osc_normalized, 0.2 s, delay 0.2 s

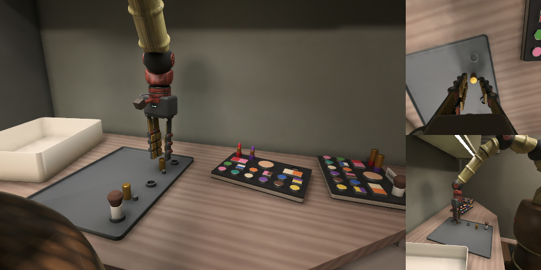R 681 179 64, 0 0 -100, -14 -99 0, 31. Base. Camera 80 -189 350, 89 34 -31, 37 -93 2

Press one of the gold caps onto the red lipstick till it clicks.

[0.001, 0.001, -0.040, -0.008, -0.006, 0.014, 0.99, 0.000, 0.000, 0.000]
